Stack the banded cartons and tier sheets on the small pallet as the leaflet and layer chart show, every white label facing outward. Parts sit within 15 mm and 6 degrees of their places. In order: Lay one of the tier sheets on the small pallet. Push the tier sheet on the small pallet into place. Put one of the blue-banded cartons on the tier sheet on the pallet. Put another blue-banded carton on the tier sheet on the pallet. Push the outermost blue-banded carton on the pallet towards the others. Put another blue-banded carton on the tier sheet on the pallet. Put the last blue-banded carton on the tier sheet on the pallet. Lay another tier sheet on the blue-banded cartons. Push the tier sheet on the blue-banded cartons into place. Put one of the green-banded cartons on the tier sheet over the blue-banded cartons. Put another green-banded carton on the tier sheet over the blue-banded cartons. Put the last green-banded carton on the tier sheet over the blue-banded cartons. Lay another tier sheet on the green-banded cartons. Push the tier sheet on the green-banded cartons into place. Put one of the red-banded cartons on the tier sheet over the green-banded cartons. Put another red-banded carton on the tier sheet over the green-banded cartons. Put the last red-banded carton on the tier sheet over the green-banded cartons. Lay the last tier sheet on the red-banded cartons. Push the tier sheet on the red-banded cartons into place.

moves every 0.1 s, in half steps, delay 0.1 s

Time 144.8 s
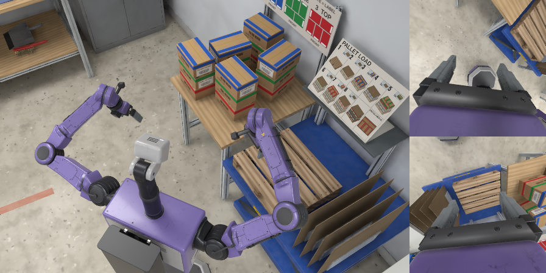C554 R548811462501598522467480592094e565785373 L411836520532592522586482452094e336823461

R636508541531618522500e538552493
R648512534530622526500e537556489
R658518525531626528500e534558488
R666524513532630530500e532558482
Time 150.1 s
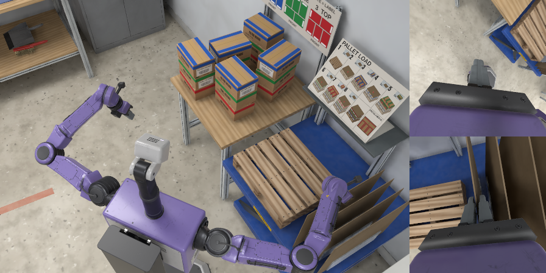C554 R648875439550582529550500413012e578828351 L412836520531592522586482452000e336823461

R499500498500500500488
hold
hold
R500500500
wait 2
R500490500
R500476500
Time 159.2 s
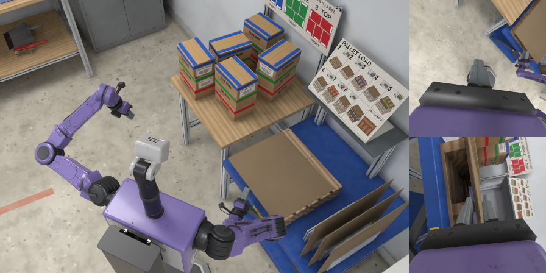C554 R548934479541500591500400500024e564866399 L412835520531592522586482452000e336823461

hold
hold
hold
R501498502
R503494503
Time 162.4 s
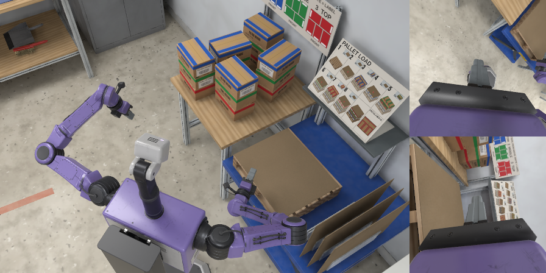C554 R552885483540500591500400500000e579839382 L412836520531592522586482452000e336823461

R500358500500500500500e510452446
R497368503499502503500e508460456 L505500502
R495382509496506506500 L509500507502500499500
R495410519492512512500 L520502516503500497500
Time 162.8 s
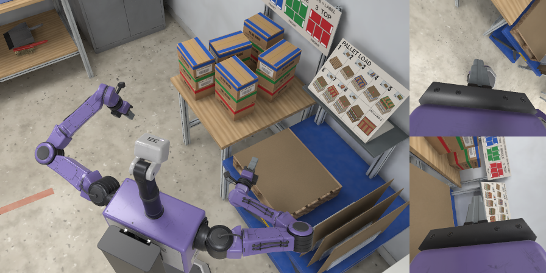C554 R552863484542502591501400501000e581832374 L412835521531592522586482452000e336822462

R493436529485516517500 L529504523505500496500
R489464537481522523500 L538506530507502495500
R485480543477524529500 L545506535509502496500
R484490546477528533500 L548506538508504494500
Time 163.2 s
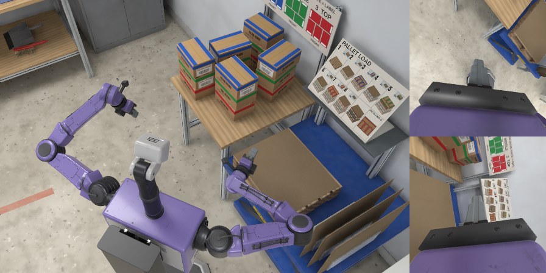C554 R551855489550515585514401510000e579826383 L418836525534591525585482451000e338819464

R484494546478528535500 L551504539508504494500
R484494546480528536500 L551506539508504494500
R482494546481526538500 L551506539510502494500
R483492548484524539500 L554506540510502494500
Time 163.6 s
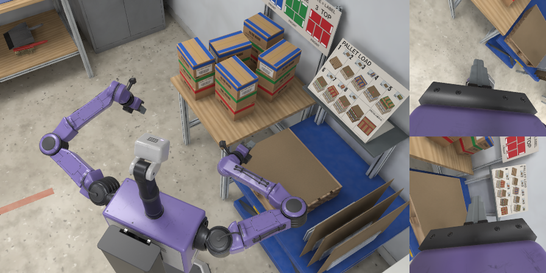C554 R549854496557533575533407516000e576822394 L425837531536589528584482448000e341816467

R483492548484524539500 L554506540510502494500
R484492550486522540500 L554506542510504494500
R484492550489522541500 L554506542510504494500
R482492551492522542500 L555506544510504494500
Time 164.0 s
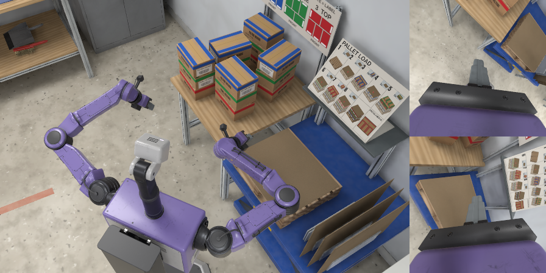C554 R546852505556555562558421518000e569819407 L435838538540586532582482446000e347812473

R482492551492522544500 L557506543510502494500
R483494553495520545500 L558506545510502494500
R483492553499520544500e468520544 L559506543510504492500
R484494550502518540500 L554504540510504494500
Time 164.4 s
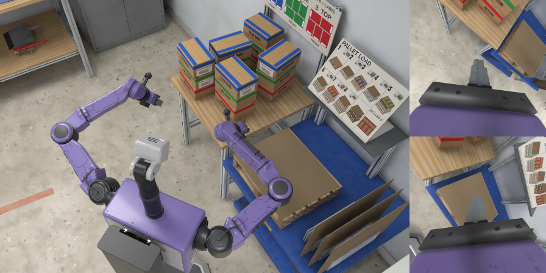C554 R543851514547570553578439511000e564820416 L445840546543583536581482444000e354809477

R486494545502516536500 L548504536510504494500
R490496534503510527500 L536504528508502494500
R494496522503506518500 L526502520
R496498512502502510500
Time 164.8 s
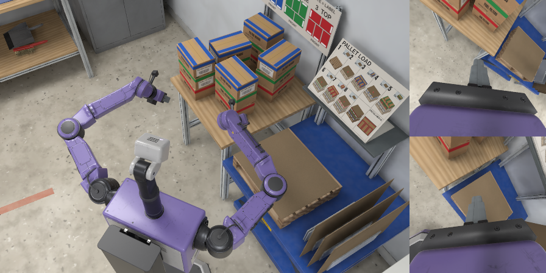C554 R541851521538577550588453505000e560823420 L452841551547580539579482441000e359809481

L506498504
hold
hold
hold
B503500502
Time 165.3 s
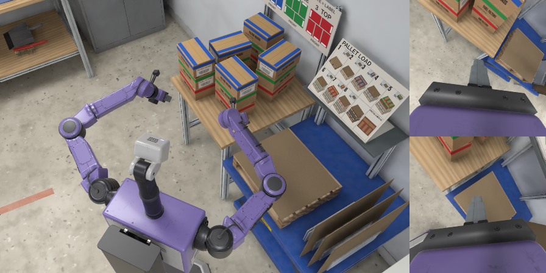C554 R541850521537578551589455504000e560823421 L452840551547579539579482441000e359809481

B512500506
R500500500 B525500512
B538501519
B549501525
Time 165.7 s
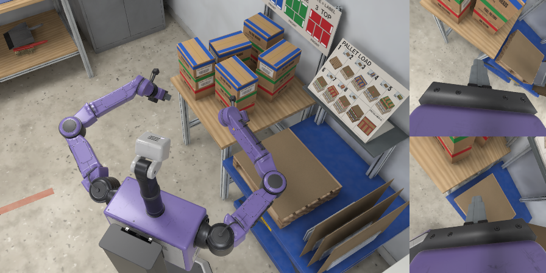C554 R541850528536578552589455505000e562823432 L452839556546579541580483443000e360809486

R499504509 L500506506 B558502529
B564502530
L498500501 B567502532
B567502531
